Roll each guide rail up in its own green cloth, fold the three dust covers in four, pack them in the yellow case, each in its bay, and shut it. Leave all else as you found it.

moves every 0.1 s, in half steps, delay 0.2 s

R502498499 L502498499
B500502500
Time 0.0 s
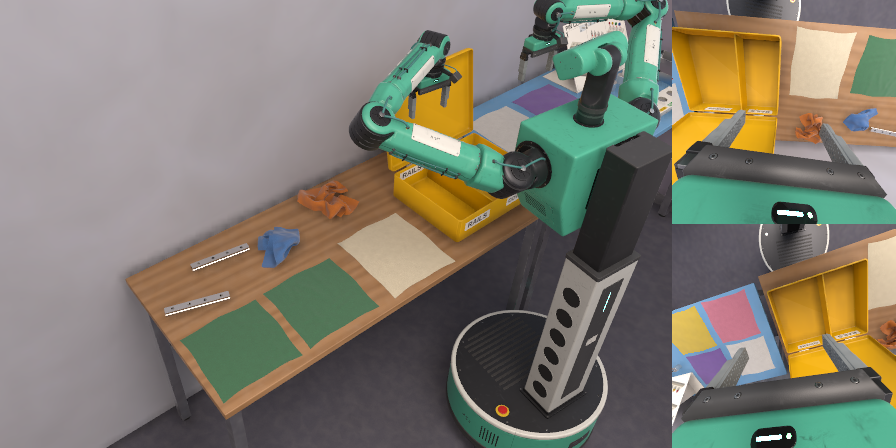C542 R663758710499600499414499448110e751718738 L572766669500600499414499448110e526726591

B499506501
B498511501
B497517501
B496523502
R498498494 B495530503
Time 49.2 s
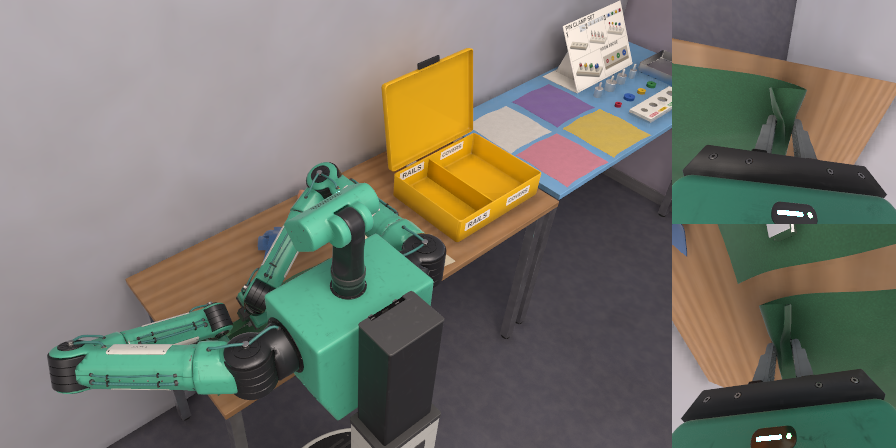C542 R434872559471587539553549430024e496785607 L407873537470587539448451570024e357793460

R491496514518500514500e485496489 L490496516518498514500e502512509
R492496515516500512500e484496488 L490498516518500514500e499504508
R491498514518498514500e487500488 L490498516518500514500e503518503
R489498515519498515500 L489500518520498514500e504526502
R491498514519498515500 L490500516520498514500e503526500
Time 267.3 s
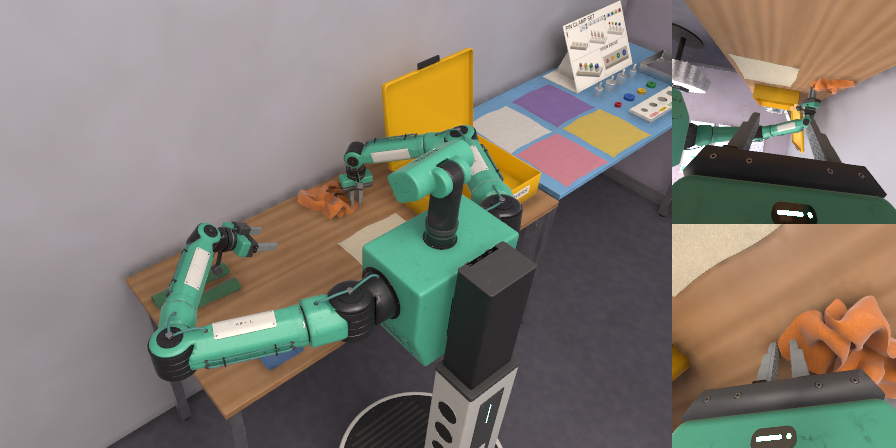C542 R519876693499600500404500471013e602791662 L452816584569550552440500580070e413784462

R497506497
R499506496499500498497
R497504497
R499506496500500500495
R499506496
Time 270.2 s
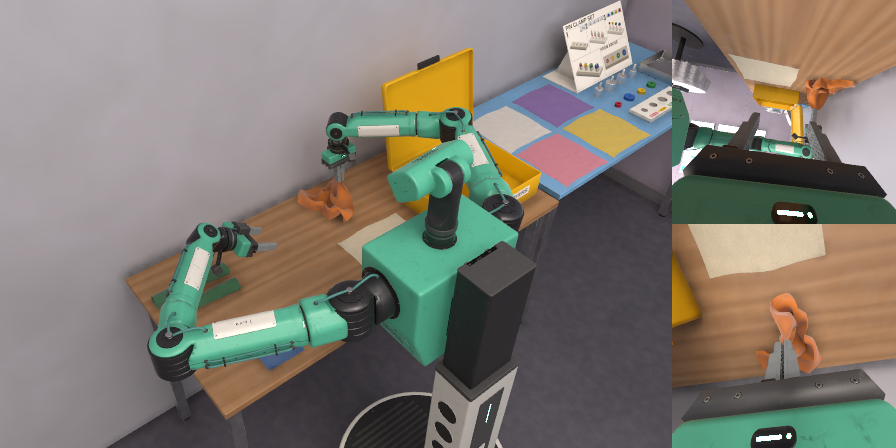C542 R504836681500600500424500435002e594772661 L452816584569550552440500580070e413784462

R482432473500472500500
R483430472500472500500
R483432472500474500500
R482430471500472500500
R485434471500472500500e477468489
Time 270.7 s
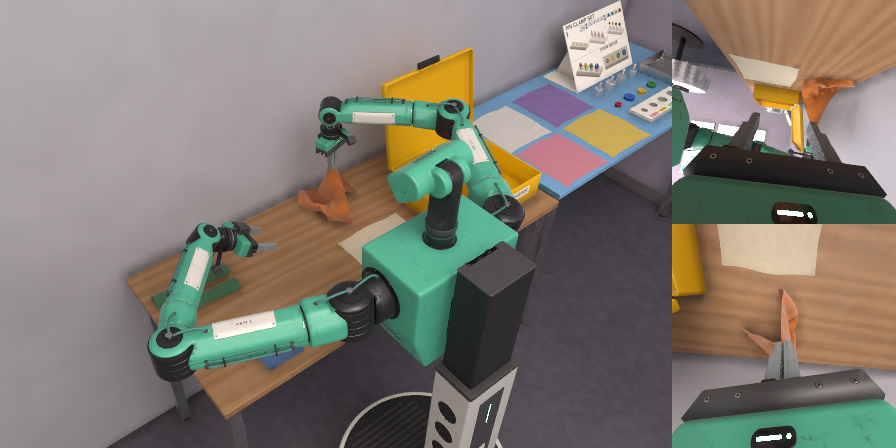C542 R498817674500600500444500417002e590765659 L452816584569550552440500580070e413784462

R484436469498472501500e478466487
R486438469500472500500
R489440470500472500500
R489442470499472498500
R489450470499472498500
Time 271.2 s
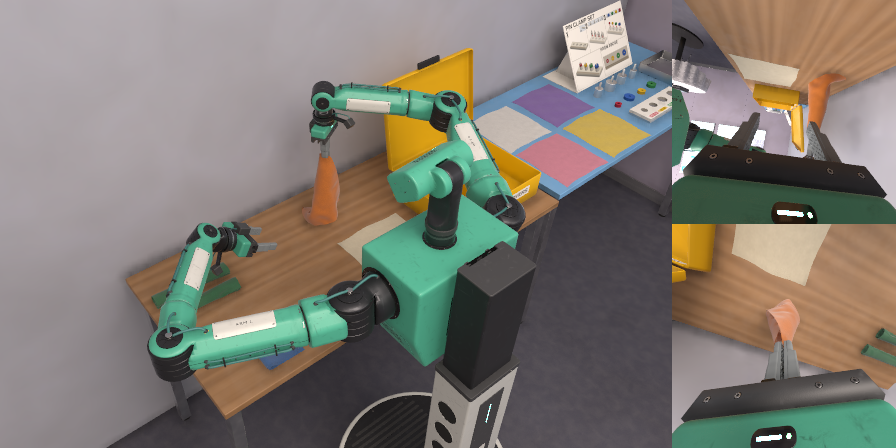C542 R493799665500600500469500405002e585756656 L452816584569550552440500580070e413784462

R489454470500472500500
R493456468500472500500
R496460466498472501500
R498462464498472501500
R501462465500472500500e491480489
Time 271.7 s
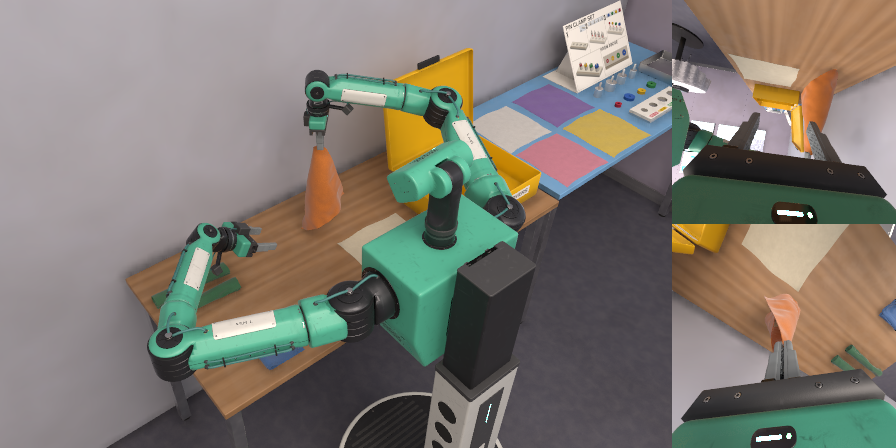C542 R490786655500600499498499400002e581751653 L452816584569550552440500580070e413784462

R502462460500470500500e491478489
R505464458500470500500
R507466457500472500500
R508470455500472500500
R511472453500470500500e501476489
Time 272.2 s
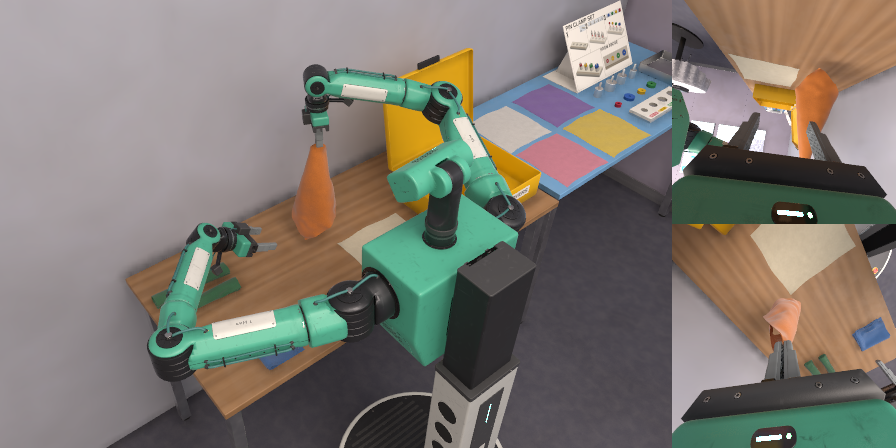C542 R490777645500600500523500403002e580746651 L452816584569550552440500580070e413784462

R512472450498470501500e505464485
R513472448498472501500e502472487
R516476449499472498500e499486493
R517480450499472498500
R516482454500474500500 L503498500
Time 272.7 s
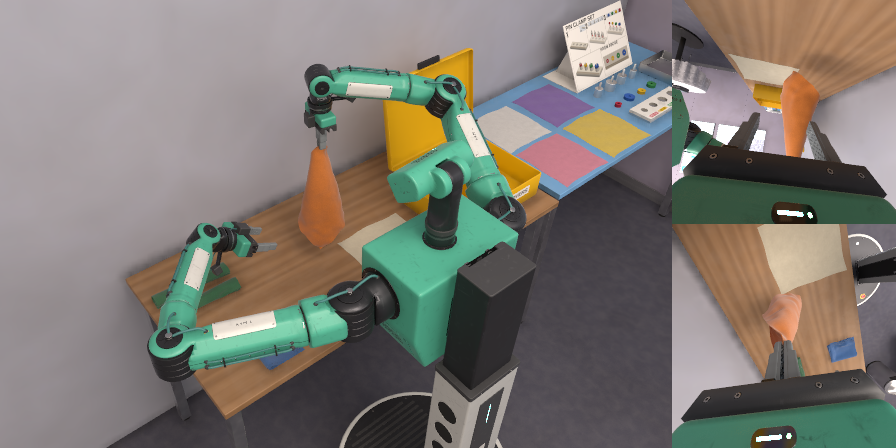C542 R493770632500600500549500413002e581739648 L452816584569550552440500580070e413784462

R512488471500484500500
hold
hold
R503500500498500501500
hold
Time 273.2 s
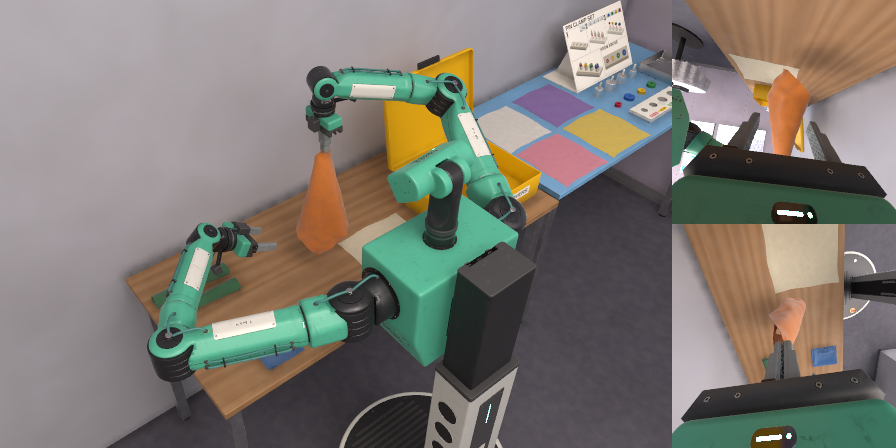C542 R495768625501600500560500420002e581738647 L452816584569550552440500580070e413784462

hold
hold
hold
hold
hold
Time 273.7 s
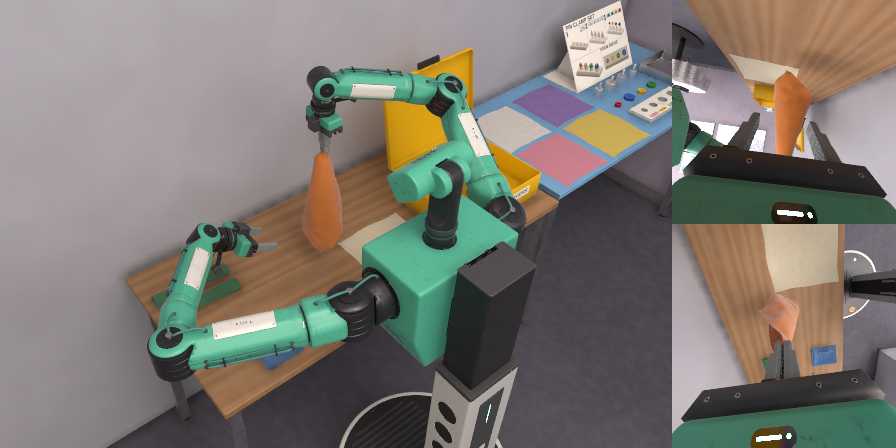C542 R495768625500600500560499420002e581738647 L452816584569550552440500580070e413784462

hold
hold
hold
hold
hold
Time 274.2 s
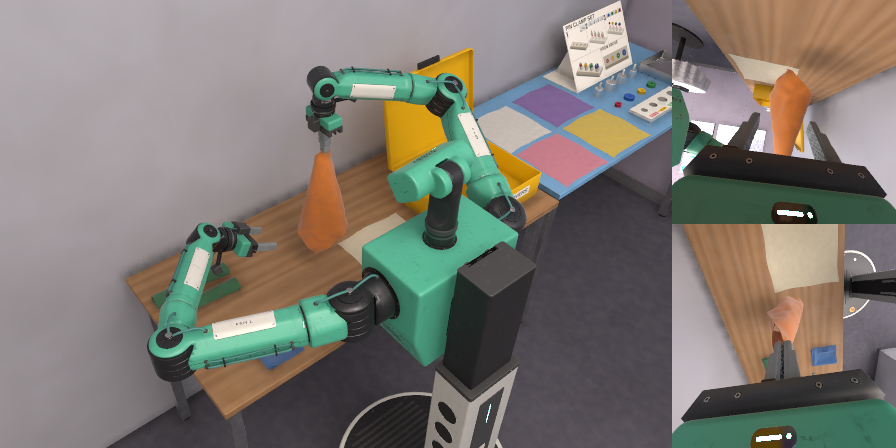C542 R495768625500600500560499420002e581738647 L452816584569550552440500580070e413784462

hold
hold
hold
hold
hold
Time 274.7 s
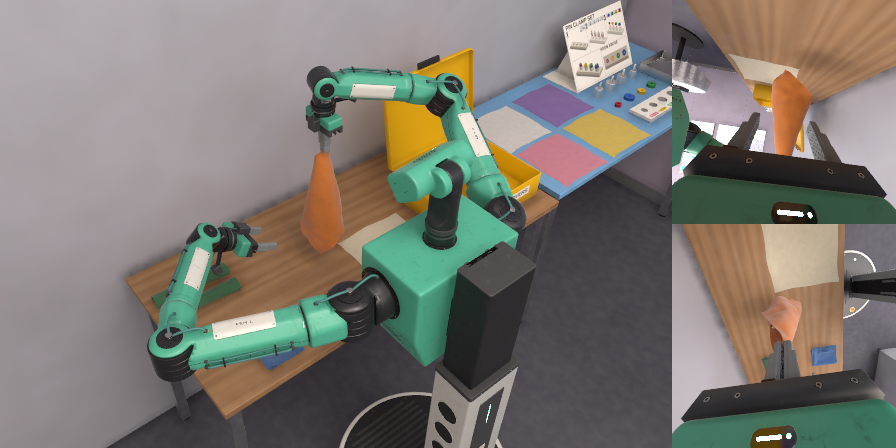C542 R495768625500600500560499420002e581738647 L452816584569550552440500580070e413784462

hold
hold
hold
hold
hold
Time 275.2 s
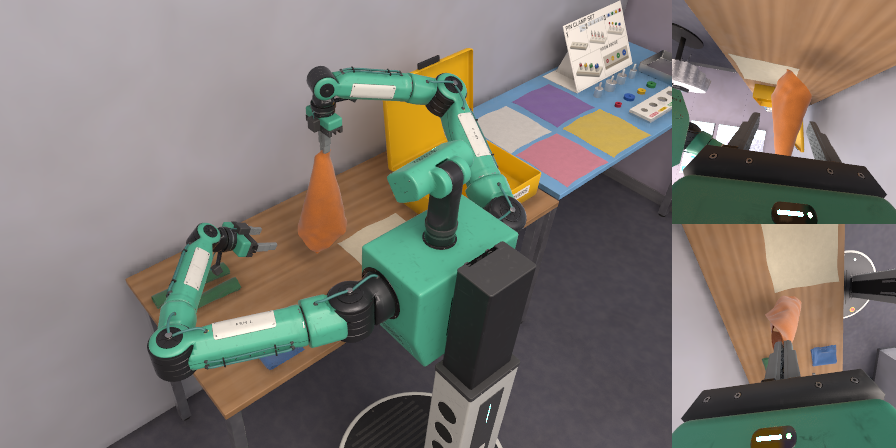C542 R495768625500600500560499420002e581738647 L452816584569550552440500580070e413784462

hold
hold
hold
hold
hold
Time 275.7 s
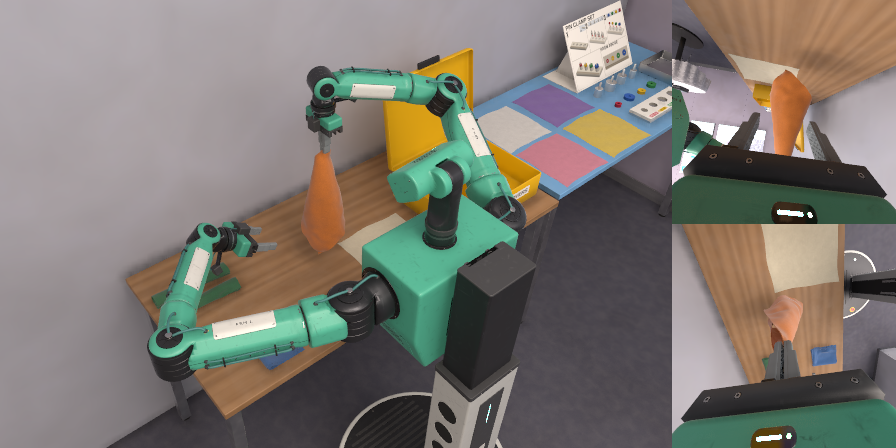C542 R495768625500600500560499420002e581738647 L452816584569550552440500580070e413784462

hold
hold
hold
hold
hold
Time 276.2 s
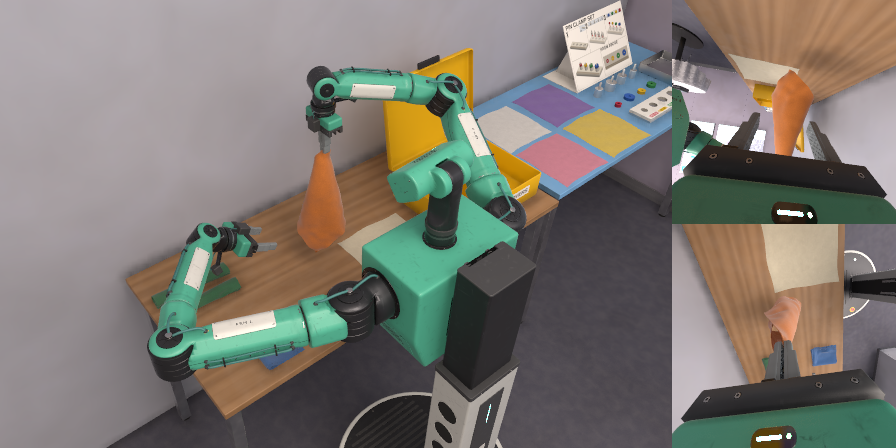C542 R495768625500600500560499420002e581738647 L452816584569550552440500580070e413784462

hold
hold
hold
hold
hold
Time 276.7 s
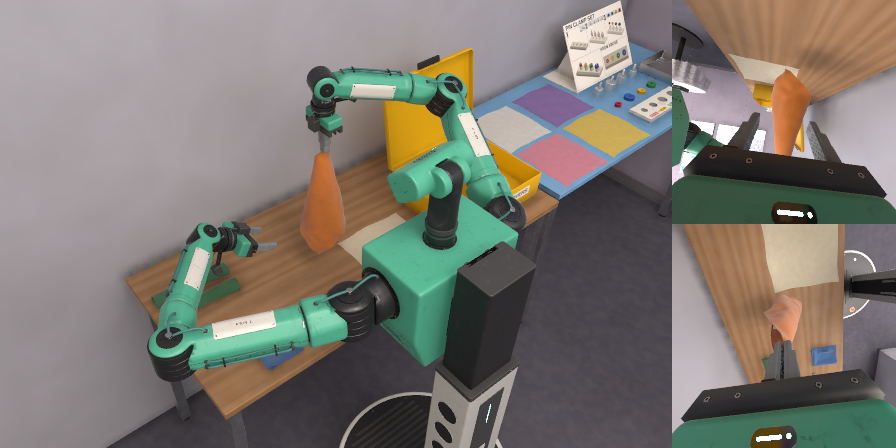C542 R495768625500600500560499420002e581738647 L452816584569550552440500580070e413784462

hold
hold
hold
hold
hold
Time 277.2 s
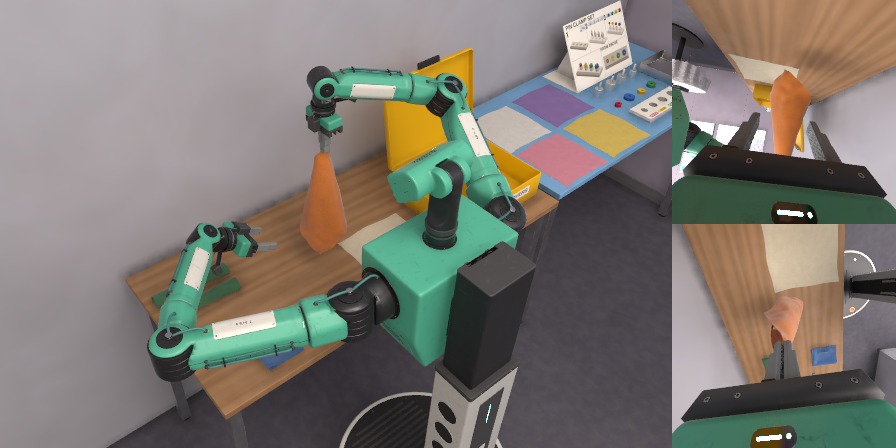C542 R495768625500600500560499420002e581738647 L452816584569550552440500580070e413784462

hold
hold
hold
hold
hold
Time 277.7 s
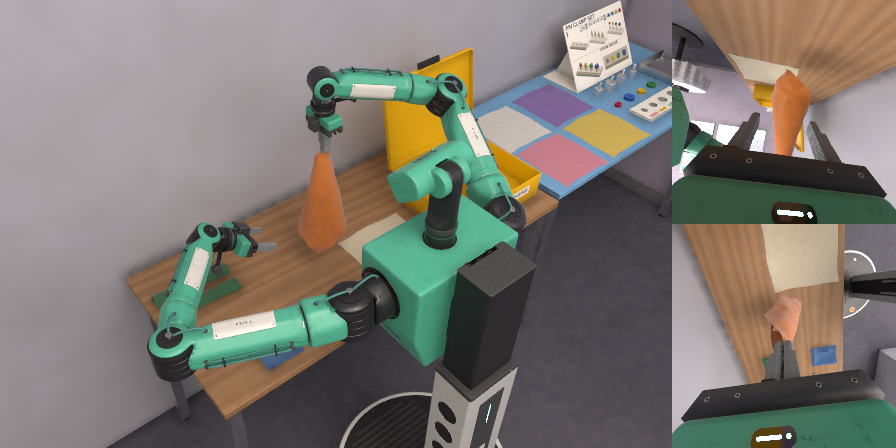C542 R495768625500600500560499420002e581738647 L452816584569550552440500580070e413784462

hold
hold
hold
hold
hold
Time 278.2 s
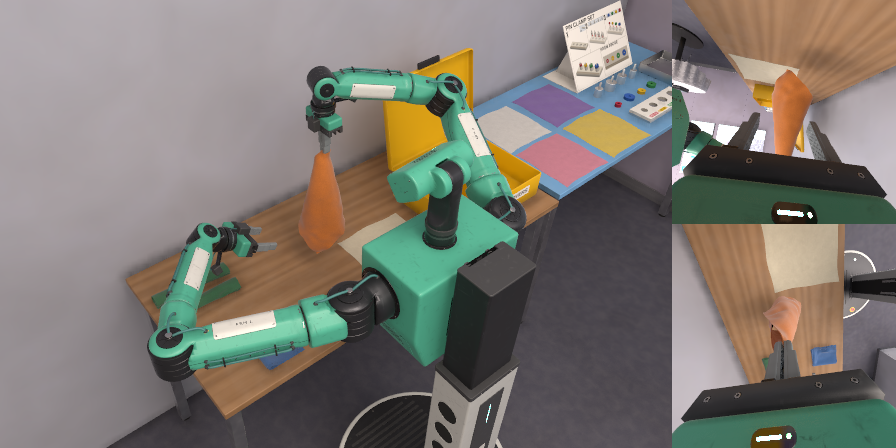C542 R495768625500600500560499420002e581738647 L452816584569550552440500580070e413784462

hold
hold
hold
hold
hold
